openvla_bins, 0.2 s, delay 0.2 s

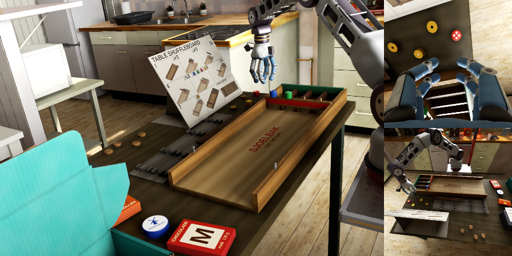R 297 -205 1539, 13 92 38, 73 -34 59, 35, tips 19 -25 147, 18 25 147, -18 25 147, -18 -25 147. Base. Camera 543, -12 -91 -39

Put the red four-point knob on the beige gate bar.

127 133 138 128 128 128 70 128 128 128 128 128 128 128 128 128 128 128 128 128 128 128
